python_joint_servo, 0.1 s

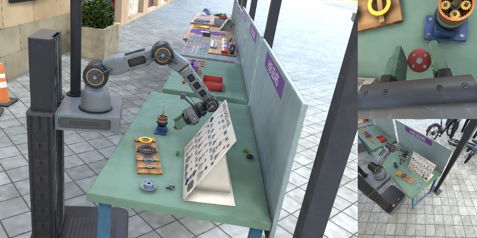R joints 1 60 77 -1 94 -1, 456 -8 928, -79 0 -62, -1 100 1, 40. Torso joints 578. Base. Camera 227 -1645 1617, 13 92 -37, 99 -9 11
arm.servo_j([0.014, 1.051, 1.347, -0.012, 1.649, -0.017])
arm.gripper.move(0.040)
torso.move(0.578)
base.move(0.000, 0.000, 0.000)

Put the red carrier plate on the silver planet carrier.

arm.servo_j([-0.066, 0.996, 1.347, -0.073, 1.701, -0.074])
arm.gripper.move(0.035)
